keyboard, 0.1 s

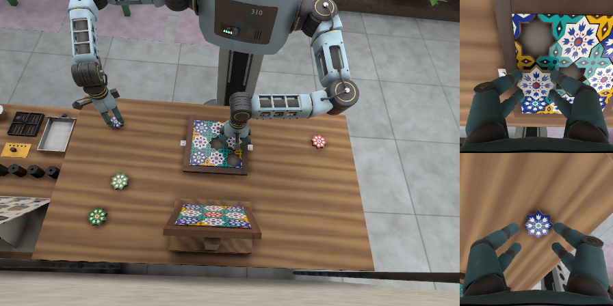R -366 838 522, 1 100 0, -50 1 87, 52, tips 19 -34 130, 19 34 131, -19 34 131, -19 -34 131. L 85 850 442, 0 100 0, -100 0 3, 39, tips 19 27 131, 19 -28 131, -19 -28 131, -19 27 131. Base. Camera 897, 7 91 42, 100 -8 0

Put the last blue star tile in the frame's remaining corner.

R> f2 w1 L> x15
